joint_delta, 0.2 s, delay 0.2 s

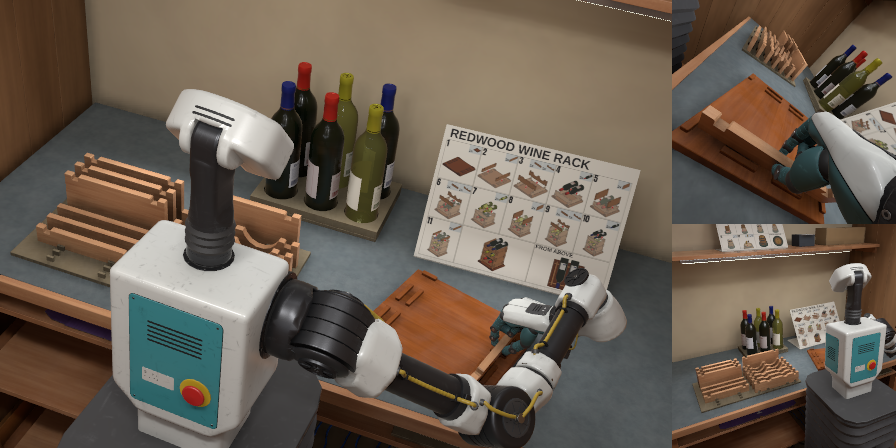R joints 31 47 74 95 -98 -76, 473 -397 62, 7 25 -97, 23 94 26, 2, tips 15 35 124, 16 59 125, 6 44 67, -10 40 60, -20 38 55. Torso joints 326. Base. Camera -827 -432 1262, 76 23 -61, 36 -93 10

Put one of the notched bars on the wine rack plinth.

R493503506496499503498t501510497i502490497m500500500r500500499l501500500 B500500500
